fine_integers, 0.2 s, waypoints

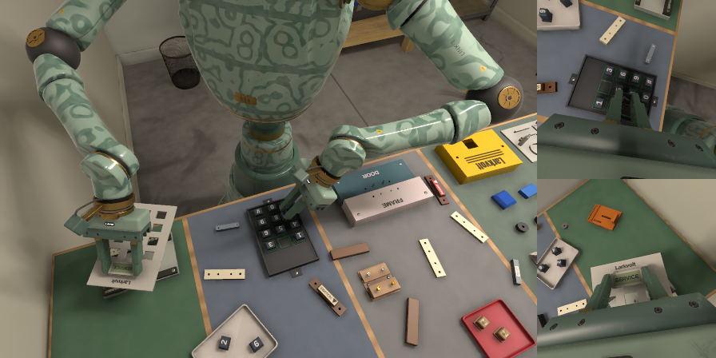R 604 -79 119, 58 15 -80, 25 -97 0, 52. L 349 183 79, 40 -43 -81, -73 -68 0, 15. Base. Camera 704 267 738, -53 -20 -83, -35 94 0
60417,-7917,11882,-28854,-3688,-9510,5233,34945,18298,7869,25479,-11132,8172,1525,0,0,0

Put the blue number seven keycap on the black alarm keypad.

60407,-7904,11905,-28863,-3687,-9500,4234,32720,18474,6116,24810,-11895,8234,958,-2,4,2
